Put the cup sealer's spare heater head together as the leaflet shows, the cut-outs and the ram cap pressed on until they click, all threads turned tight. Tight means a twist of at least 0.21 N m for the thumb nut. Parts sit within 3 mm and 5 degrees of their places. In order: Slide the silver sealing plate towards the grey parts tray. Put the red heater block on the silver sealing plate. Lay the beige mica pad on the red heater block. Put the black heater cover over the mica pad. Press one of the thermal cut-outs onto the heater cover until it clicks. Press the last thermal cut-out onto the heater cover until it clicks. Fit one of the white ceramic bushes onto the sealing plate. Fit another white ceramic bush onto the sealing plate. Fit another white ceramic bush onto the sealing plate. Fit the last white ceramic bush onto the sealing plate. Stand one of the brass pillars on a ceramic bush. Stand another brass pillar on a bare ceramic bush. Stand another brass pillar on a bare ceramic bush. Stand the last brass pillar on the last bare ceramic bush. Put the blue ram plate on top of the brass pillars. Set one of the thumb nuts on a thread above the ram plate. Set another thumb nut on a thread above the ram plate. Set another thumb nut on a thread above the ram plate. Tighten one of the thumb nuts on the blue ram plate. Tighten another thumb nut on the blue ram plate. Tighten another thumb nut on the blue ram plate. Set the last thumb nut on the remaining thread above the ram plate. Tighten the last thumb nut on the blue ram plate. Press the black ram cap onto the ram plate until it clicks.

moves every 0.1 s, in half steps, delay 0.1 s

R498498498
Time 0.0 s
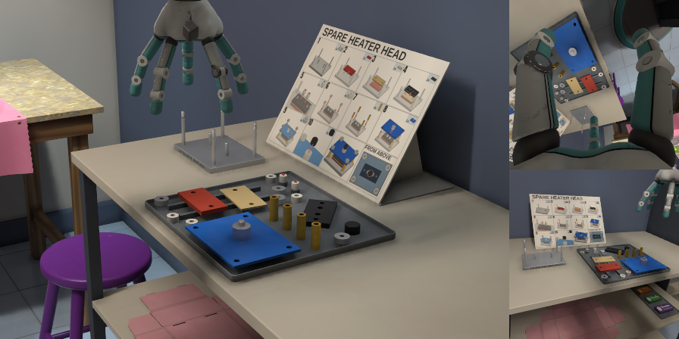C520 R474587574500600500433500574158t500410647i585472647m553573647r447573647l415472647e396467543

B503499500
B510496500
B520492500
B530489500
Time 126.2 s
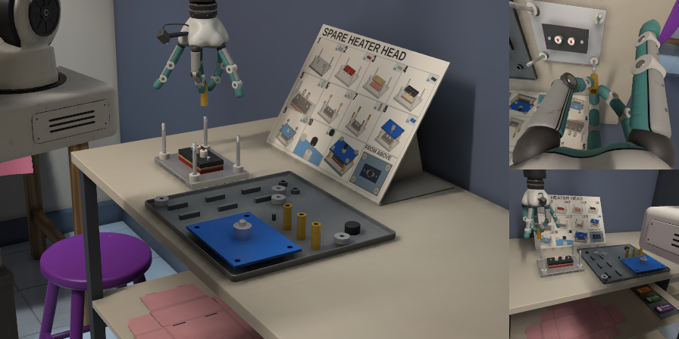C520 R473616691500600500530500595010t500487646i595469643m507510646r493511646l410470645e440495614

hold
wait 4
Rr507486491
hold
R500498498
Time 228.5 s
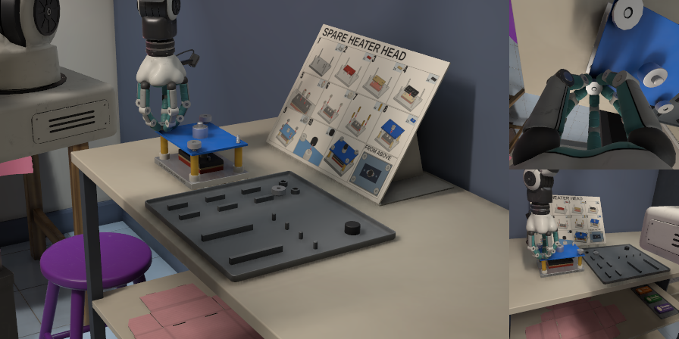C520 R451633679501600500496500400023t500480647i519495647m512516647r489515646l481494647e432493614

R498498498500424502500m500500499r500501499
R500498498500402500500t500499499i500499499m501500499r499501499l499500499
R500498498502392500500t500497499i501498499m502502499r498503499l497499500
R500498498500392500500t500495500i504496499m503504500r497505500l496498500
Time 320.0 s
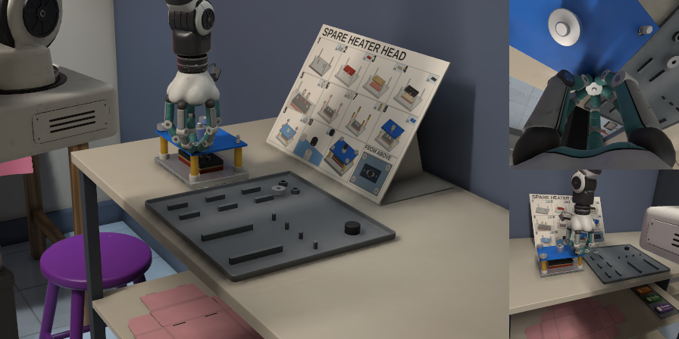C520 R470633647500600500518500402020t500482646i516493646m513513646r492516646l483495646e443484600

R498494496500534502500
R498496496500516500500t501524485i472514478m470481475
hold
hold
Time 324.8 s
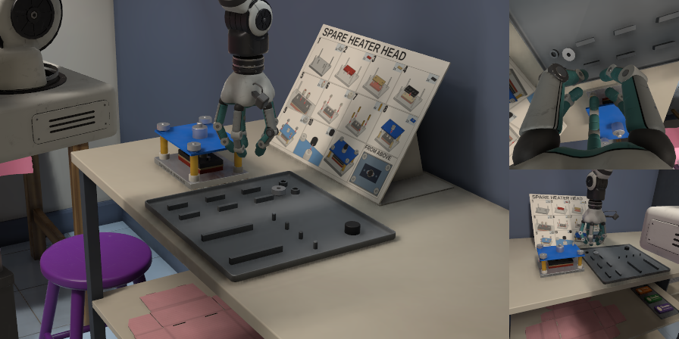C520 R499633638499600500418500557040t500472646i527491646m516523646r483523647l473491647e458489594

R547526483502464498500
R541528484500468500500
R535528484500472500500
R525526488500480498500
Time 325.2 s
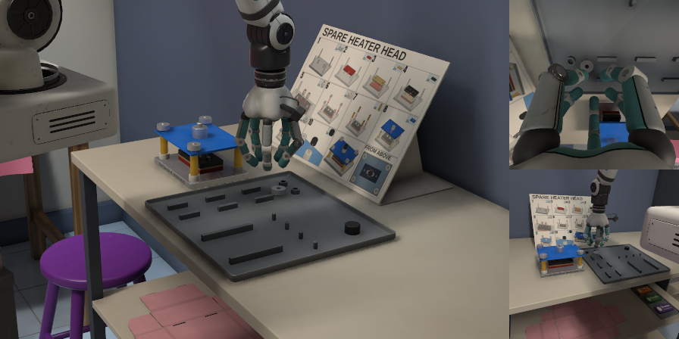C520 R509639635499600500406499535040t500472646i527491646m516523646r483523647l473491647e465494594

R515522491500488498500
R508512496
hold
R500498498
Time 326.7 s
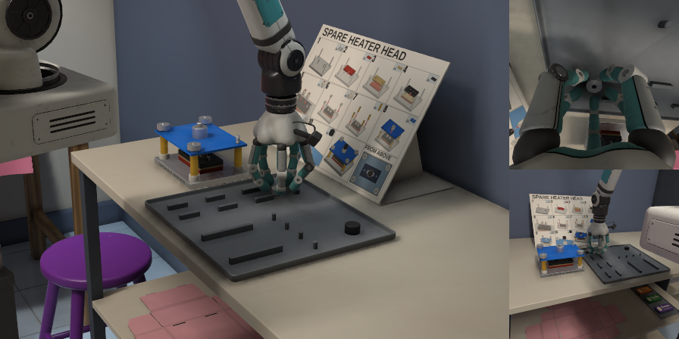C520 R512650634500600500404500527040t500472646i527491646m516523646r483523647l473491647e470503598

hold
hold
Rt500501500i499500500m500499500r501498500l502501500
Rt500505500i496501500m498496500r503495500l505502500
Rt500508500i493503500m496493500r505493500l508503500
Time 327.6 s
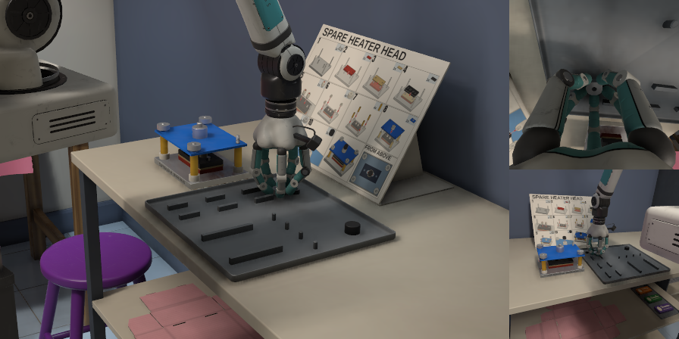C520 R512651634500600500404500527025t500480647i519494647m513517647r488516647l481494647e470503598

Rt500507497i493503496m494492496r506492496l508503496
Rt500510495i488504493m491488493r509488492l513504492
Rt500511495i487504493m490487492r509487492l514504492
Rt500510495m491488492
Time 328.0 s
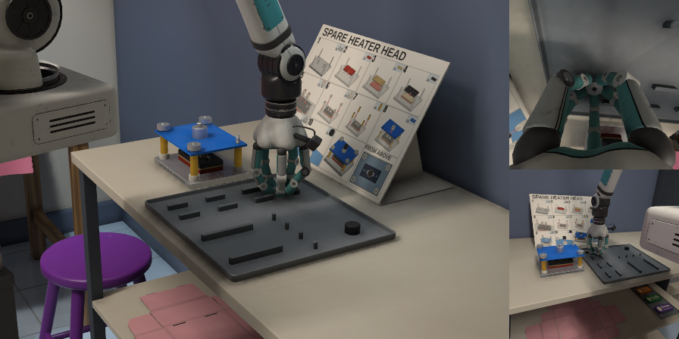C520 R512651634500600500404500527022t500481647i518494646m512516647r489515647l483494646e470503598

R498490498500498500500
R496482500500496500500l512505493
R492472506500490500500
R487466515500484500500
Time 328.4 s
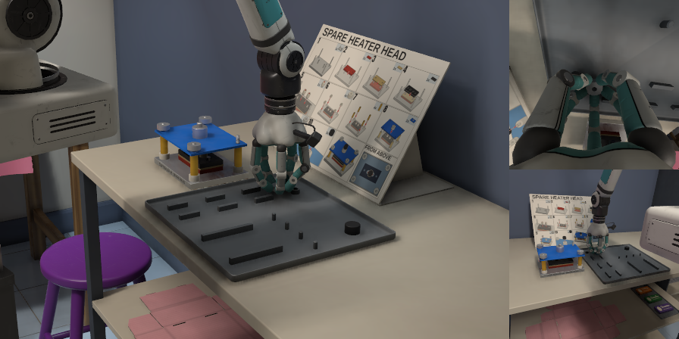C520 R511648635500600500403500524022t500481647i518494646m511516647r489515647l483494646e468501597

R481460523500476500500
R476456529500470500500
R472452534500466500500
R470452534500464502500
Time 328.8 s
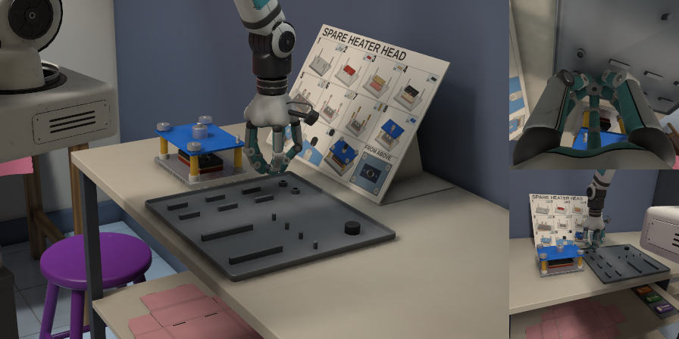C520 R507639641501600500400501503022t500481647i518494646m511516647r489515647l483494646e462495598

R470456536500464502500
R472456536500464500500
R472458534500462500500
R470460534500462500500
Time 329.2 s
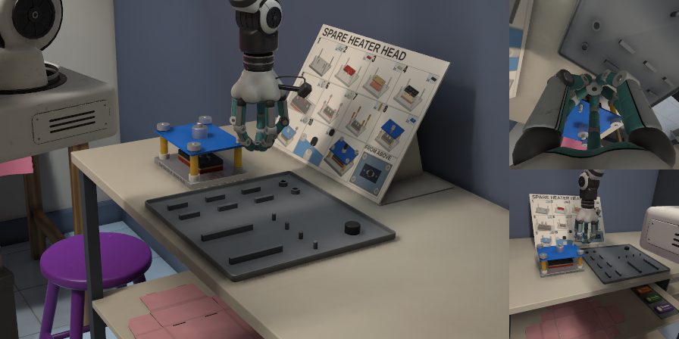C520 R500630649500600500403500475022t500481647i518494646m511516647r489515647l483494646e456490598

R470462536502464500500
R472464536502464502500i488505493m493487493r507487493
R474472530500468502500
R477478525500472500500
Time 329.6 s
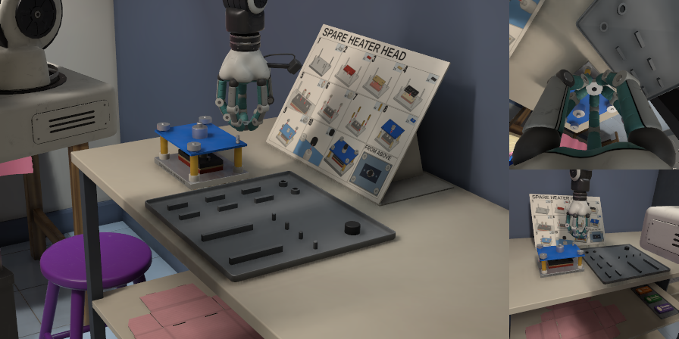C520 R494623656500600500413500451022t500481647i518494646m512516647r489515647l483494646e451488599

R483490519500478500500
R491500511500486500500
R496504504
R498500500
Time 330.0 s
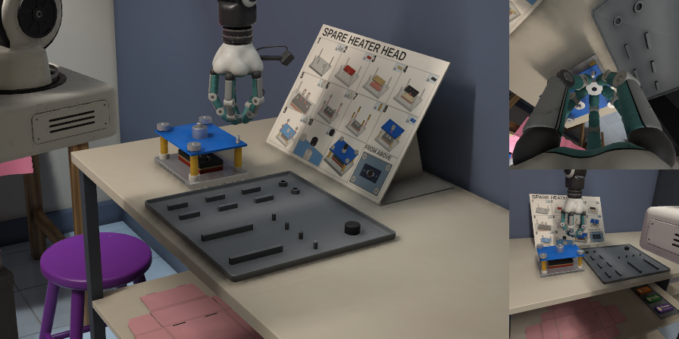C520 R491623660500600500419500441022t500481647i518494646m512516647r489515647l483494646e449488601

hold
hold
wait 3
Rt500510494i488504493m492487492l512506493
hold
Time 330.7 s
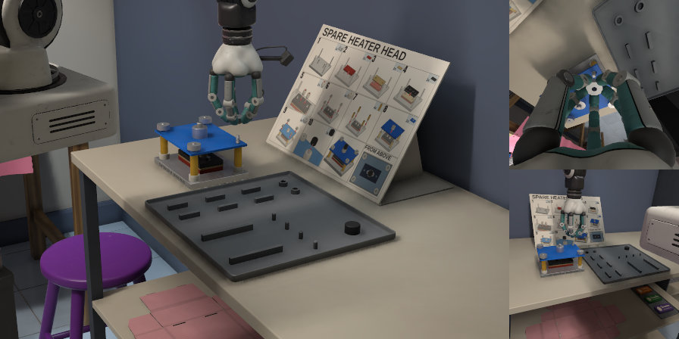C520 R491623660500600500419500441022t500481647i518494646m512516647r489515647l483494646e449488601

hold
R500510498
R502524498
R502526498
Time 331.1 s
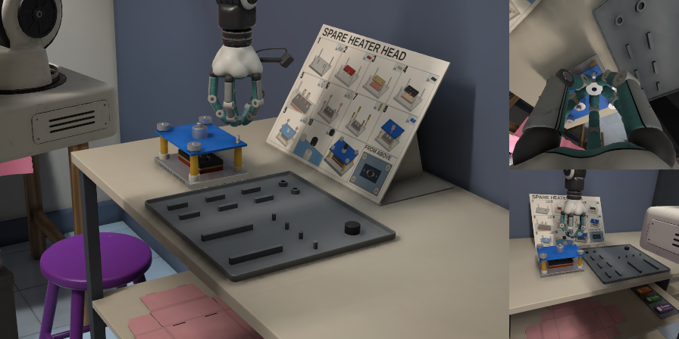C520 R491625660500600500419500441022t500481646i518494646m512516647r489515647l483495646e450489602

R502520498
R500514498
R500512498
R500512498
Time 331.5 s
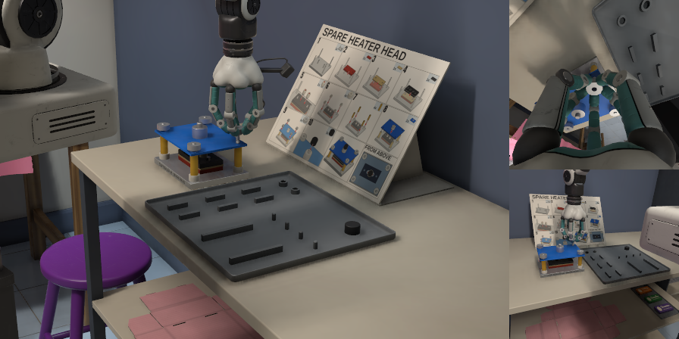C520 R492629660500600500419500441022t500481646i518494646m512516647r489515647l483495646e451492604

R500512498
R500510498
R500510498
R500506496
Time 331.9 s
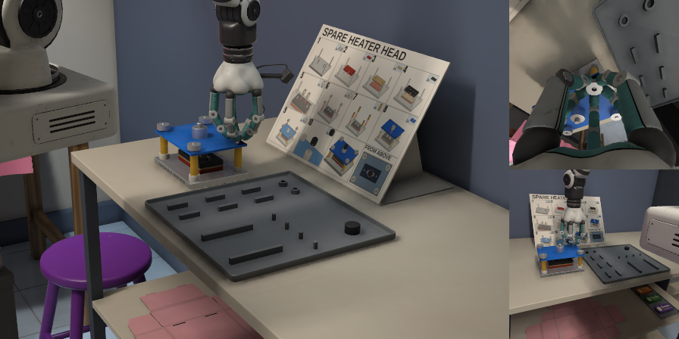C520 R492632660500600500419500441022t500481646i518494646m512516647r489515647l483495646e452493605

hold
hold
R500500498500542500500
R500500498500586500500
R500500496502604500500
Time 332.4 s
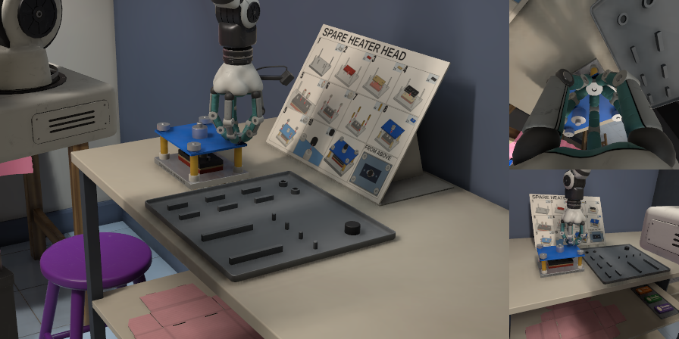C520 R492632660500600500409500459022t500481646i518494646m512515647r490516647l483495646e452494605

R500500496502606500500
R500500498500606500500t500510495i489505494m491488492r506486492l513504493
R500500498500606500500
R500498498500606500500
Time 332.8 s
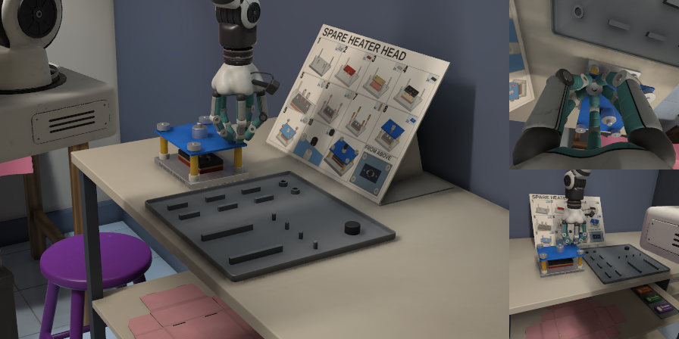C520 R492633660500600500406500535022t500481646i518494646m512515647r490515647l483495646e452493605

R500498496500606500500
R500498496500606500500
R500498496500606500500
R500498498500604500500
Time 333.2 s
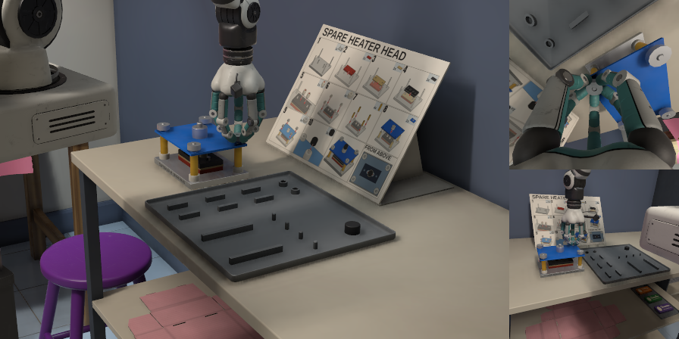C520 R492633660500600500459500591022t500481646i518494646m512515646r489515647l483495646e452493605

R500498498500604500500
R498498498502606500500
R498498496502606500500
R500498496500604500500
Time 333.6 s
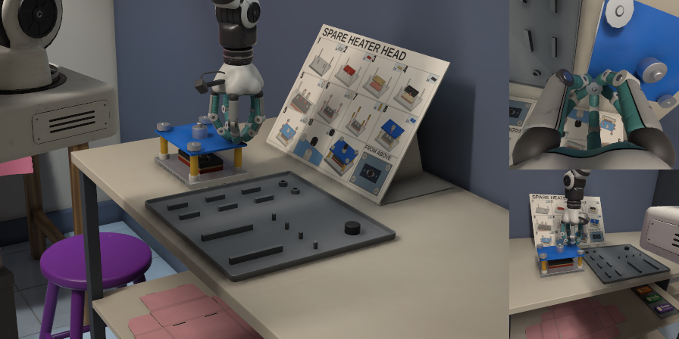C520 R492633660500600500535500594022t500481646i518494646m512515646r489515647l483494646e452493605

R500498498500604500500
R500498498500606500500
R500498498500606500500
R500498498502606500500
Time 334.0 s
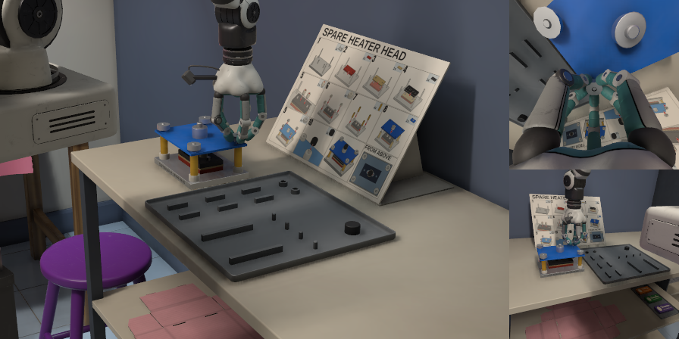C520 R492633660500600500591500542022t500481646i518494646m512515646r489515647l483494646e452493605

R500498496502604500500
R500498496500604500500
R498498498500606500500
R498498498502606500500
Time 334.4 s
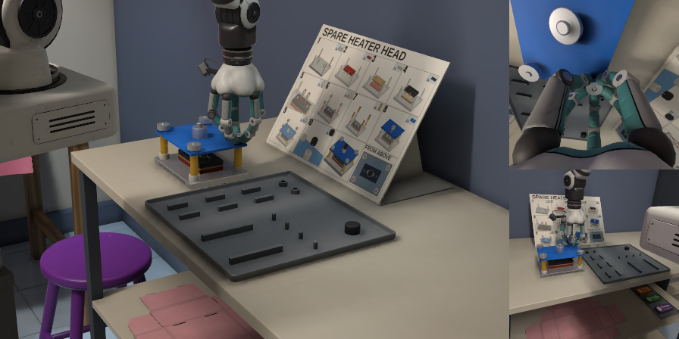C520 R492633660500600500594500466022t500481646i518494646m512515646r489515647l483494646e452493605

R500498496502606500500
R500496496500606500500
R500496496500604500500
R500498496500604500500i489506494r506486492
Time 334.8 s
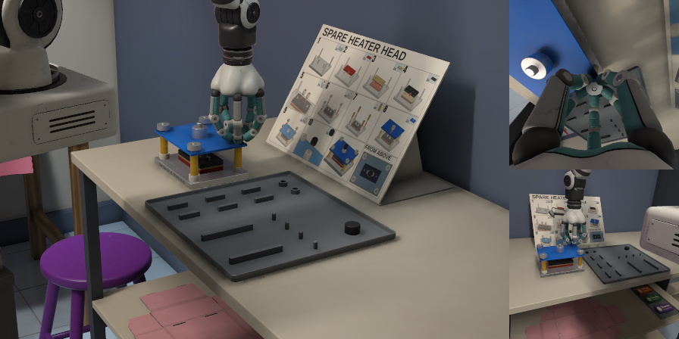C520 R491633660500600500543500410022t500481646i518494646m512515646r489515647l483494646e452493605

R500496496500606500500
R498496496500606500500
R498496496500578500500
R500496496500536500500
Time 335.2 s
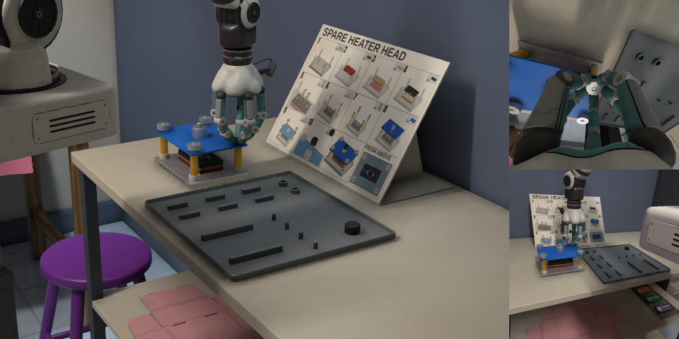C520 R491633660500600500469500405022t500481646i518494646m512515646r489515647l483494646e452493605

hold
hold
Rt500507497i492504496m494491495r504491495l509504495
R500496496500494500500t500502499i498501499m498497499r501497499l503501499
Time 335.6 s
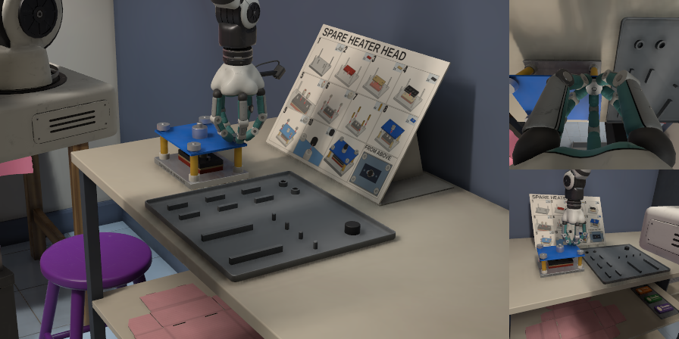C520 R491633660500600500461500408022t500481646i518494646m511515646r489515647l483494646e452493605

R500496496500474500500t500499500i501500500m500501500r500501500l499500500
R498498496500452500500r500501500
R498498496500426500500t500500499m501501499
R500498498500404500500t500499499i501499499r499501499l499501499
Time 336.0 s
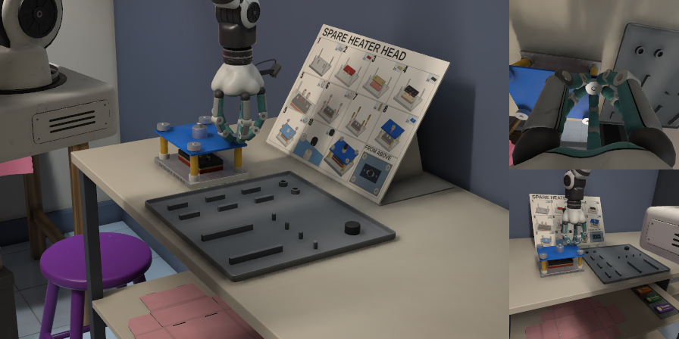C520 R491633660500600500485500401025t500479647i520494647m512517647r488516647l481492647e452493605

R500498498500392500500t500497500i502498500m503502500r498503500l497500500
R500498498500392500500t500495500i503497499m503503500r497504500l496499499
R500498498500392500500t500497500l497499500
R500498498500392500500t500499500i502499500m501502500r498503500l497499500
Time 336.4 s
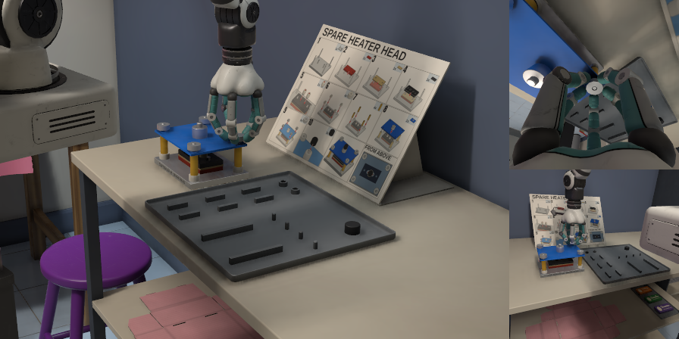C520 R491633660501600500559499419032t500475646i522492646m514519646r486518647l478492646e452493605

R500498498500392500500
R500498496500392502500
R500498496500392502500l499500500
R500498498500392500500
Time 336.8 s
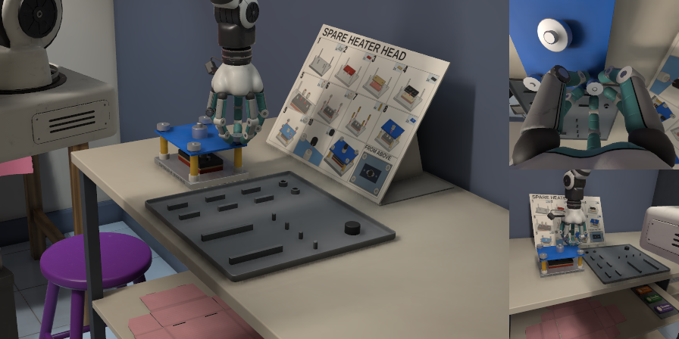C520 R491633660500600500599500486035t500475646i524492646m515520646r485520647l476492647e452493605

R500498498500392500500
R500498498500392500500
R500498498500392500500
R500498496500390500500
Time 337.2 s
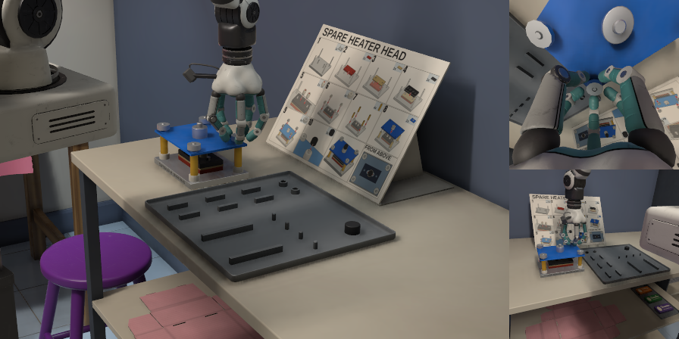C520 R491633660500600500579500562035t500475647i524492646m515520646r485521647l476492647e452493605

R500498496500390500500
R500498498500392500500
R500498498500392500500
R500498498500392500500
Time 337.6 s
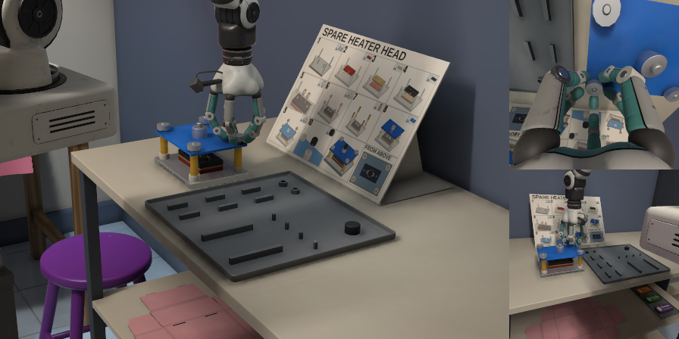C520 R491633660500600500510500600035t500475647i524492646m515520646r485521647l476492647e452493605

R500498498500392500500
R500498498500392500500
R500498496500392500500
R500498496500392500500
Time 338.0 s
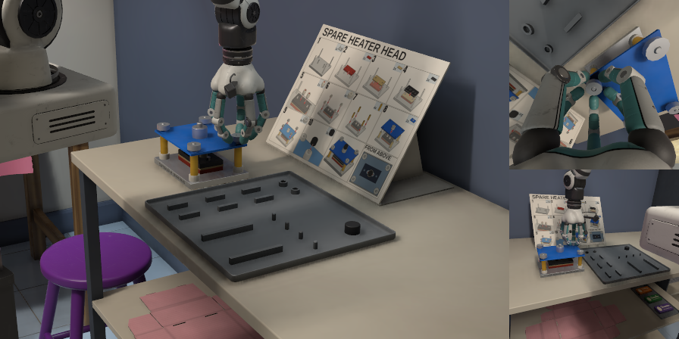C520 R491633660500600500435500576035t500475647i524492646m515520646r485521647l476492647e452493605

R500498498500392500500
R500498498500392500500
R500498498500392500500
R500498496500392500500
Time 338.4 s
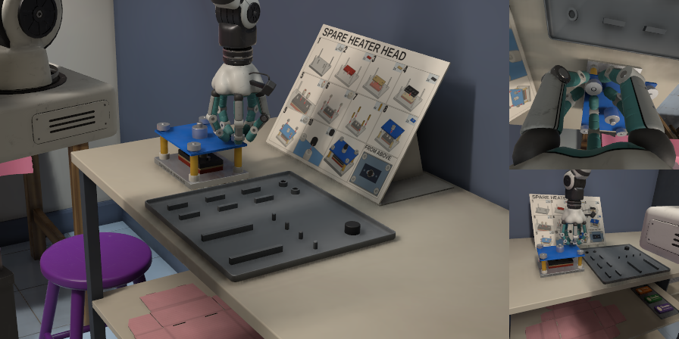C520 R491633660500600500400500506035t500475647i524492646m515520646r485521647l476492647e452493605

R500498496500392500500
R500496498500400500500
R500496498502436500500
R500498498502476500500
